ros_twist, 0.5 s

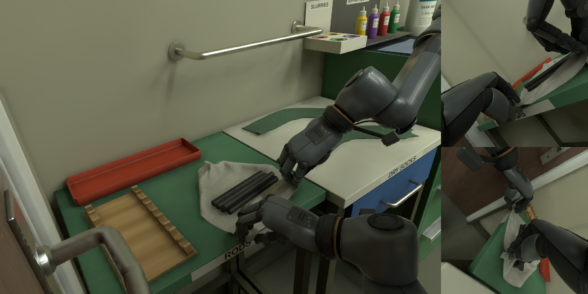R 422 6 44, 40 -8 -91, 19 98 0, 0, tips 15 42 124, 24 51 125, 6 53 126, -13 48 121. L 400 168 17, 62 18 -77, -74 -20 -64, 10, tips 17 -33 123, 25 -59 125, 6 -60 124, -14 -58 121. Camera 125 480 425, 66 -58 -48, -69 -72 -7

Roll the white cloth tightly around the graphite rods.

right_twist: {linear: {x: 0.000, y: 0.000, z: 0.000}, angular: {x: 0.00, y: 0.00, z: 0.00}}
right_gripper: {position: 0.000}
right_thumb: {thumb_x: 0.000, thumb_y: 0.000, thumb_z: 0.000}
right_index: {index_x: 0.000, index_y: 0.000, index_z: 0.000}
right_middle: {middle_x: 0.000, middle_y: 0.000, middle_z: 0.000}
right_ring: {ring_x: 0.000, ring_y: 0.000, ring_z: 0.000}
left_twist: {linear: {x: -0.006, y: -0.001, z: 0.000}, angular: {x: 0.00, y: 0.00, z: 0.00}}
left_gripper: {position: 0.000}
left_thumb: {thumb_x: -0.002, thumb_y: -0.012, thumb_z: 0.001}
left_index: {index_x: -0.003, index_y: 0.015, index_z: 0.001}
left_middle: {middle_x: 0.000, middle_y: 0.017, middle_z: 0.001}
left_ring: {ring_x: 0.001, ring_y: 0.015, ring_z: 0.000}
